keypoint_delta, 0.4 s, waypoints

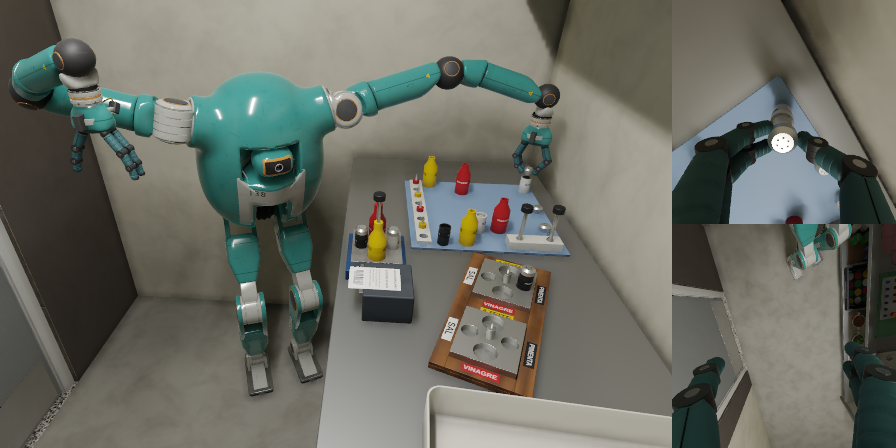R -506 422 914, 0 100 0, 98 0 -20, 126, tips 0 -75 146, 12 74 147, -12 74 147. L 622 613 1329, 0 100 -1, 74 -1 -67, 23, tips 0 21 145, 12 -20 146, -12 -19 146. Base. Camera 707, 0 53 85, 100 0 0

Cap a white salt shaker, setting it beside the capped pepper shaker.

L503511503487500512510500492t500488496i500508497m500509497
